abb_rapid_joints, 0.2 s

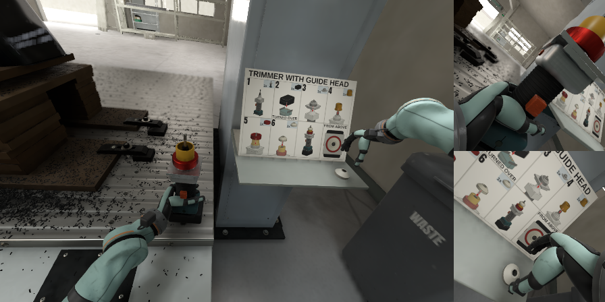R joints 128 122 -108 95 104 -72 49, 482 -610 191, -1 0 -100, 88 -48 -1, 67, tips 12 0 105, 18 79 105, 3 79 105. L joints 46 10 -33 96 40 -25 88, 561 -137 98, 0 -100 0, -100 0 1, 21, tips 10 -11 107, 21 -48 99, 4 -41 98. Torso joints 118. Base. Head -24 20. Camera 242 -41 484, 71 -38 -59, -39 -91 12
T_ROB_R: MoveAbsJ [127.6,122.1,-108.3,95.0,103.5,-71.5,49.1], vmax, fine, tool0;
T_ROB_R: g_MoveTo 66.5;
T_ROB_R: Set_thumb [12.4,-0.3,104.5];
T_ROB_R: Set_index [17.8,78.6,105.4];
T_ROB_R: Set_middle [3.1,79.0,105.3];
T_ROB_L: MoveAbsJ [45.8,9.9,-32.8,95.8,40.2,-25.2,87.9], vmax, fine, tool0;
T_ROB_L: g_MoveTo 21.0;
T_ROB_L: Set_thumb [10.2,-10.9,106.5];
T_ROB_L: Set_index [20.8,-47.8,99.4];
T_ROB_L: Set_middle [4.2,-41.2,98.5];
Set_torso [118.5];
Set_base [0.0,0.0,0.0];
Set_head [-24.0,20.0];

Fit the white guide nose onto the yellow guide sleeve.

T_ROB_R: MoveAbsJ [126.5,122.2,-109.6,91.4,104.1,-67.7,45.2], vmax, fine, tool0;
T_ROB_R: g_MoveTo 66.9;
T_ROB_R: Set_thumb [12.6,-0.3,104.5];
T_ROB_R: Set_index [18.4,79.3,105.3];
T_ROB_L: MoveAbsJ [45.8,9.9,-32.9,95.8,40.0,-24.9,87.7], vmax, fine, tool0;
T_ROB_L: g_MoveTo 5.9;
T_ROB_L: Set_thumb [11.1,-29.1,105.8];
T_ROB_L: Set_index [17.5,-35.3,94.1];
T_ROB_L: Set_middle [4.2,-32.2,92.3];
